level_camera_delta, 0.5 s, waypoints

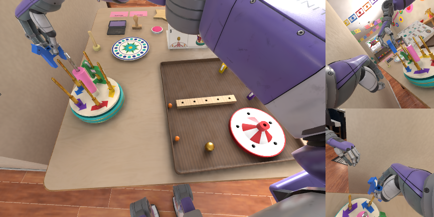R -328 240 344, -9 97 -24, -96 -3 27, 15, tips 16 32 125, 21 63 125, 4 61 125, -13 59 121. L -472 296 207, 10 87 49, -17 50 -85, 10, tips 15 -34 125, 21 -60 126, 4 -59 125, -12 -60 122. Base. Head -18 59. Camera 1205, 0 86 51, 100 0 0

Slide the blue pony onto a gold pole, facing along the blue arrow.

R500509500500500500485t497521492i500488496m501493497r500496499 L501500500500500500501t500500500i500500500m500500500r500500500 B500500500
